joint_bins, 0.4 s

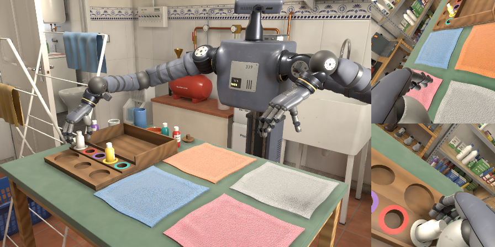R joints 49 59 -43 86 54 -64 26, 620 -423 63, 0 0 -100, 100 -10 0, 52, tips 15 13 124, 21 80 125, 4 80 125, -13 81 121, -28 83 109. L joints 4 78 15 136 92 -75 5, 380 281 192, 0 0 -100, -77 64 0, 96, tips 15 12 123, 21 -106 124, 4 -106 125, -13 -107 122, -28 -104 102. Torso joints 682. Base. Camera 1237 634 507, -73 -61 -32, -64 77 -1

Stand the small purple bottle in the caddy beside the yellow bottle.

135 129 130 131 131 119 127 137 128 128 128 128 128 128 128 128 128 128 128 128 128 128 128 128 128 128 128 128 128 128 255 128 128 128 128 128 128 128 128 128 128 128 128 128 128 128 128 128 128 128
